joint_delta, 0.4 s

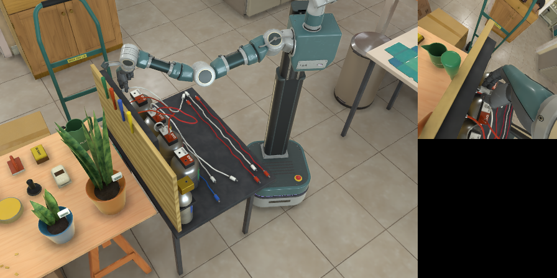R joints 54 65 59 45 -48 -102 61, 145 -832 1080, 25 3 -97, -88 -41 -24, 12, tips 15 34 124, 24 60 125, 6 61 125, -10 43 56, -22 42 51. Torso joints 736. Base. Camera 1500 -564 2334, -64 5 -77, 7 100 1

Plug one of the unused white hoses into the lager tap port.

R495497505509499497495488t502514495i499493498m500493497r500500500l500500500 B500500500
